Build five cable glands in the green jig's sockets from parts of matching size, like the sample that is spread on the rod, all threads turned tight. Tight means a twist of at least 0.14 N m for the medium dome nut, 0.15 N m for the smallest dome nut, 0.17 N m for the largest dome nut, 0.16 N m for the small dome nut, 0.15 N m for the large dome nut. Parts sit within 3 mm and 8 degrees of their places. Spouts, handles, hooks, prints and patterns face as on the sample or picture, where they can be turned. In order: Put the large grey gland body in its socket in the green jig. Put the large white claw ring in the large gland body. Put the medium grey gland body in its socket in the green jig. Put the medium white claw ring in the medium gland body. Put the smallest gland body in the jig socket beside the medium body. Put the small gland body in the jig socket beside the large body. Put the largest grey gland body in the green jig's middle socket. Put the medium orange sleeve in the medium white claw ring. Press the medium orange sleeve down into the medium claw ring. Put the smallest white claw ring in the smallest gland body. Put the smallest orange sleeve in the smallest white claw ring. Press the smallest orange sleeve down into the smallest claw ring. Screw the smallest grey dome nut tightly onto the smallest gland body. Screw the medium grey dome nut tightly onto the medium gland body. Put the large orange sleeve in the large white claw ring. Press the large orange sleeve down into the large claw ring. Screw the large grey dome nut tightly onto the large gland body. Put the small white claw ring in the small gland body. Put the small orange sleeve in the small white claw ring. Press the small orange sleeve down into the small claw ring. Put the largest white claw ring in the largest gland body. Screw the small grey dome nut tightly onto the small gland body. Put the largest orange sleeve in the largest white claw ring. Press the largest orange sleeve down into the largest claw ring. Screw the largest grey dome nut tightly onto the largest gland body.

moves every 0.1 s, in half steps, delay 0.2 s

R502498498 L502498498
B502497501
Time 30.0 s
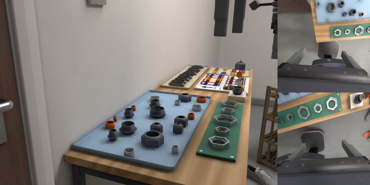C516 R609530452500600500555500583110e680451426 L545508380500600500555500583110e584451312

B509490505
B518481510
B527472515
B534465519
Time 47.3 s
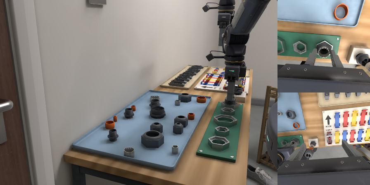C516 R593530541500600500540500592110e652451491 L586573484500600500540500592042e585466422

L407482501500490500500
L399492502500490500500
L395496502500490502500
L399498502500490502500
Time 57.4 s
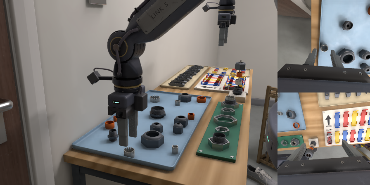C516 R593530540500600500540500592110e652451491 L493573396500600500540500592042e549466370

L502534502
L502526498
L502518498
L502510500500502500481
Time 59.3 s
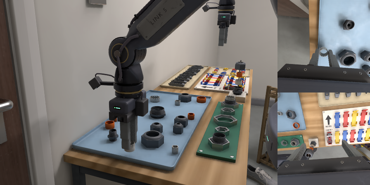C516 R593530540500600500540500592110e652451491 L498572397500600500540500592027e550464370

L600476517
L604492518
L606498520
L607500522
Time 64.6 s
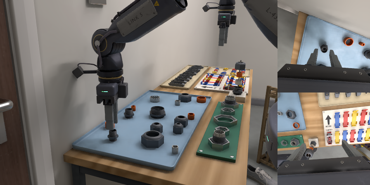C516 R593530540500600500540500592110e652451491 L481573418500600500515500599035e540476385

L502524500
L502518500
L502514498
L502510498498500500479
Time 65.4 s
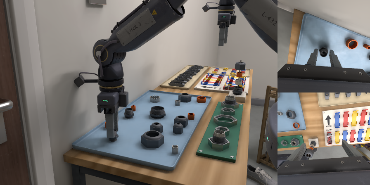C516 R593530541500600500540500592110e652451491 L481580419500600500515500599030e539478387

hold
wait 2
L502476500502502500490
L512452500502504500500
L547448503500510500500
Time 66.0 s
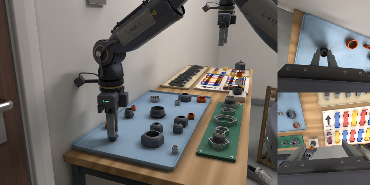C516 R593530540500600500540500592110e652451491 L481580419500600500515500599021e539478387

L586462507500516500500
L606476507500518500500
L615488508500520500500
L613496508500520500500
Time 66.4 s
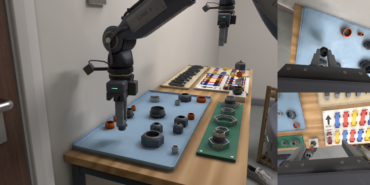C516 R593530540500600500540500592110e652451491 L493570420499600500523500597021e549466383

L613500508500520500500
L615500508500522498500
L615498508500522498500
L613500508500520500500
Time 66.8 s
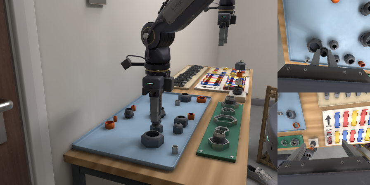C516 R593530541500600500540500592110e652451491 L521570422499600500540500592021e560458379

L615500508500520500500
L615502508500520498500
L610504507500520498500
L586508505500516500500
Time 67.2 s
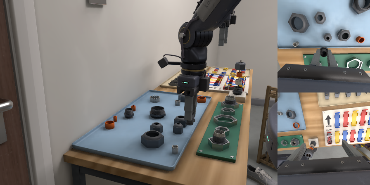C516 R593530541500600500540500592110e652451491 L543570424499600500552500585021e570453378

L559508503500510500500
L533506501
L510502500500502498500
hold
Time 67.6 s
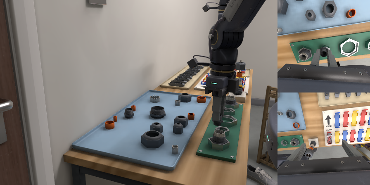C516 R593530541500600500540500592110e651451492 L559572426499600500560501580021e574452379

hold
L505504495
L511510490
L507514493
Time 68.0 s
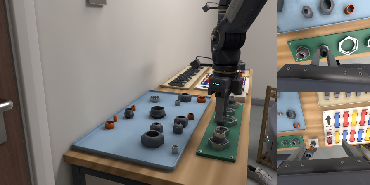C516 R593530541500600500540500592110e652451491 L560572426500600500561500579021e573452379

L503514495
L500516498
L500516498
L502516498
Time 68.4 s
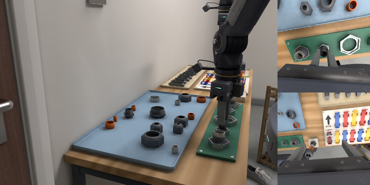C516 R593530541500600500540500592110e652451491 L561575425500600500561500579021e572453382

L502512498
L502508498
hold
hold
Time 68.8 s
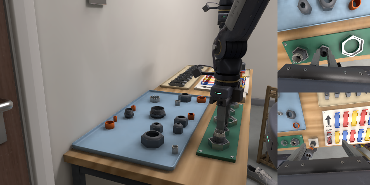C516 R593530541500600500540500592110e652451491 L561578425500600500561500579021e571454384

L502502498500500500510
L502502498500500500508
hold
hold
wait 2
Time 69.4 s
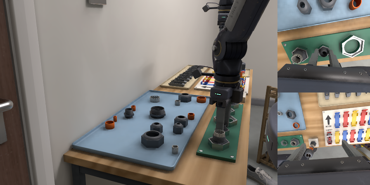C516 R593530541500600500540500592110e651452492 L561579425500600500561500579029e571454385

L500484500
L496462501
L474452512500496502500
L438462532500492502500
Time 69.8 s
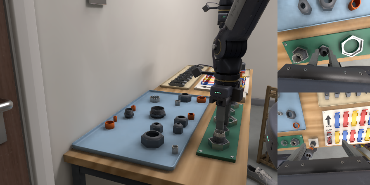C516 R593530541500600500540500592110e652451491 L560575425500600500561500579029e572453381

L412480546500490500512
L401492552500488500500
L399496552500488500500
L401498552502488500500
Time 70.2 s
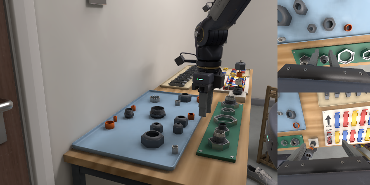C516 R593530541500600500540500592110e652451491 L543570434500600500555501584029e567455384

L401498552502488502500
L403498550500488502500
L401500552500486500500
L401502552502488500500
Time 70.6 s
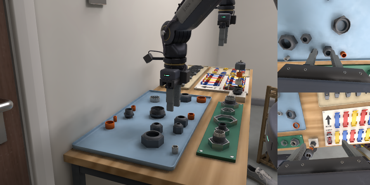C516 R593530541500600500540500592110e652451491 L519569447500600500546500589041e557464394

L401502552502488502500
L403504552500488502500
L416510544500490502500
L440516530502492502500
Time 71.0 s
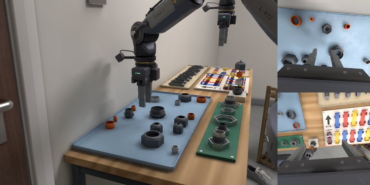C516 R593530541500600500540500592110e652451491 L499570458501600500539500592041e546478405

L464512518
L485506506500498502500
hold
hold
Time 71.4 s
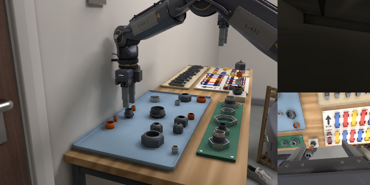C516 R593530541500600500540500592110e652451491 L490573462500600500535500594041e542487410

hold
L502512500
L502524500
L502526498
L500518498
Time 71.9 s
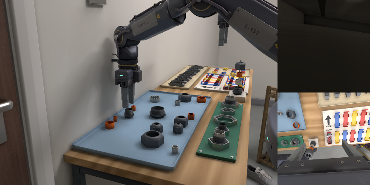C516 R593530541500600500540500592110e652451491 L491575463500600500535500594041e542488411

L502514498
L502510498502500500479
L502506498
hold
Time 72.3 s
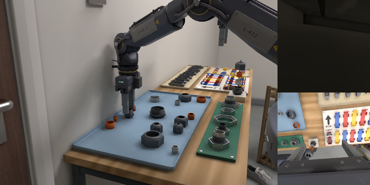C516 R593530541500600500540500592110e652451491 L491580463500600500535500594041e541489411

hold
hold
hold
hold
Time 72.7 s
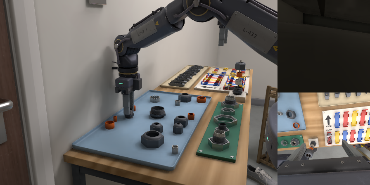C516 R593530541500600500540500592110e652451491 L491580463500600501535499594026e541489411

L502476498500500500490
L510454498
L542446499500502502500
L579454502500504500500
L600470502498506500500
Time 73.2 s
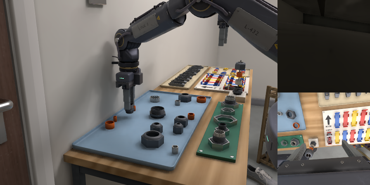C516 R593530541500600500540500592110e652451491 L494573463499600501535500594026e544483409

L606488503500506500500
L610496503500504500500
L612498503500504498500
L610498503500506498500
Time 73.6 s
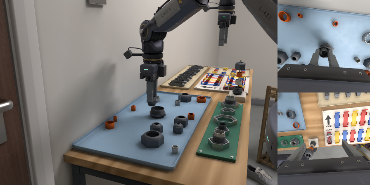C516 R593530541500600500540500592110e652451491 L517569464499600500539500592026e555471407

L610500503500506498500
L610498503500506500500
L612498503500506500500
L610500503
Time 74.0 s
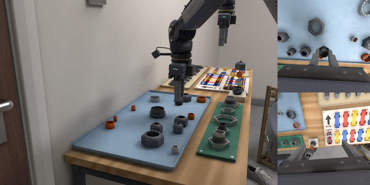C516 R593530541500600500540500592110e652451491 L544569465499600500543500590026e566464407

L612502503500504498500
L612504503500506498500
L604506502500506500500
L581510501
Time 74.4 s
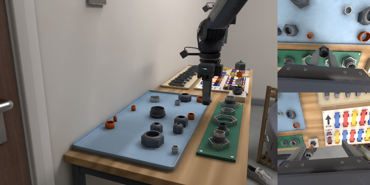C516 R593530541500600500540500592110e652451491 L565570466500600500546500589026e576460408

L555512499
L526508498
L508502499
L502498500502502500500
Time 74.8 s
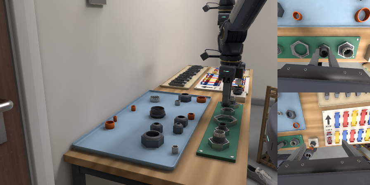C516 R593530541500600500540500592110e652451491 L577572467499600500547501588026e582459410

hold
hold
L503504493
L506510489
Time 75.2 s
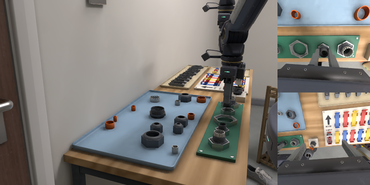C516 R593530541500600500540500592110e652451491 L577572467499600501548500588026e582459410

L507512491
L503514495
L502514498
L500516498
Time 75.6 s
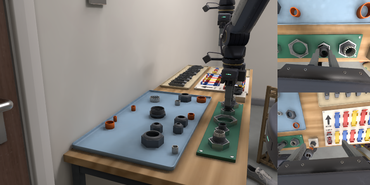C516 R593530541500600500540500592110e652451491 L578575466499600500548500588026e582459411

L500516498
L500514498
hold
L502502498
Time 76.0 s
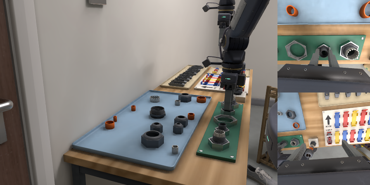C516 R593530541500600500540500592110e652451491 L578578466500600500548500588026e582461414

hold
hold
L502502498500500500510
L502502498500500500508
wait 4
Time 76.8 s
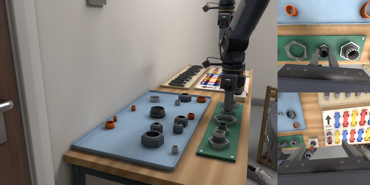C516 R593530541500600500540500592110e651451491 L578579466500600500548500588034e582461414

L500484498
L500462498
L475454498
L435464496500498500500
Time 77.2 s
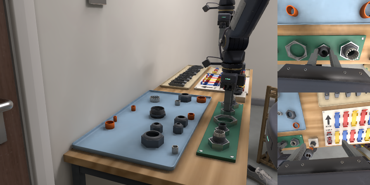C516 R593530541500600500540500592110e652451491 L578575466500600500548500588034e582460412

L404478495500498500528
L396488496500498500500
L394494497e444518491
L394498495500498500500
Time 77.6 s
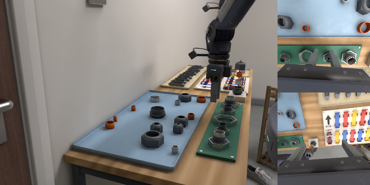C516 R593530541500600500540500592110e652451491 L560570465500600500547500588034e574460407

L394500495
L396500496500498500500
L392504497
L396506496500498502500
